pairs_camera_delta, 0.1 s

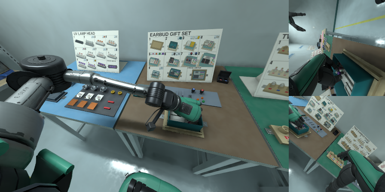R 484 136 83, 8 69 72, 15 -72 67, 96, tips 15 -12 123, 21 106 124, 4 106 125, -13 107 122, -28 104 102. L 195 79 423, 42 17 89, -82 -35 45, 2, tips 14 -34 125, 16 -59 126, 6 -44 75, -10 -40 66, -21 -39 59. Base. Camera 425, -8 -69 -72

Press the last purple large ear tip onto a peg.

R: position x=+0 y=+0 z=+0 thumb thumb_x=+0 thumb_y=+0 thumb_z=+0 index index_x=+0 index_y=+0 index_z=+0 middle middle_x=+0 middle_y=+0 middle_z=+0 ring ring_x=+0 ring_y=+0 ring_z=+0 little little_x=+0 little_y=+0 little_z=+0 | L: position x=+0 y=+0 z=+0 grip=-2 thumb thumb_x=+1 thumb_y=-1 thumb_z=-1 index index_x=+0 index_y=+1 index_z=-1 middle middle_x=+0 middle_y=+0 middle_z=-1 ring ring_x=+0 ring_y=+0 ring_z=-1 little little_x=+0 little_y=+0 little_z=-1 | base forward=+0 left=+0 turn_left=+0.0
